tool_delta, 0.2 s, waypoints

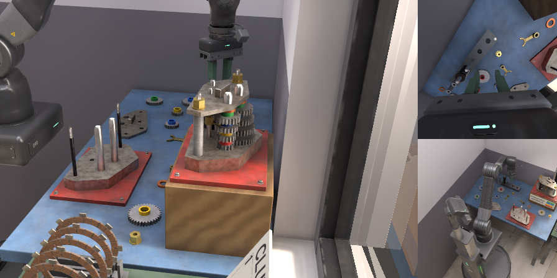R 40 393 1153, -1 100 -1, -79 -1 -62, 35. Base. Camera 566, 1 44 90, 100 -3 0

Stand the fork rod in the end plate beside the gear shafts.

R500441521501500510500 B500500500
